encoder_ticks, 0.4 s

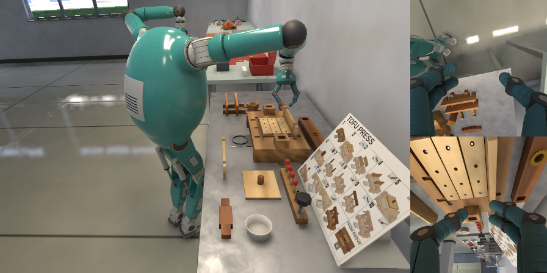R joints 93 84 -100 109 96 -96 90, 327 -429 937, -38 -34 -86, 67 -75 0, 30, tips 0 -24 145, 12 23 147, -12 23 146. L joints 78 102 -52 130 -68 92 80, 309 332 1068, 0 0 -100, 86 51 0, 60, tips 0 39 146, 12 -38 147, -12 -38 147. Torso joints 482. Base. Camera -647 -1034 1418, 54 67 -51, 76 -65 -5
3110,3005,911,3291,3145,954,3070,30,0,-24,145,12,23,147,-12,23,146,2931,3211,1457,3524,1270,3093,2962,60,0,39,146,12,-38,147,-12,-38,147,482,0,0,2048

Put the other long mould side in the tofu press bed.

3110,3002,911,3289,3145,954,3070,30,0,-24,145,12,23,147,-12,23,146,2930,3209,1456,3522,1269,3093,2960,61,0,39,146,12,-38,147,-12,-38,147,482,8,53,1938
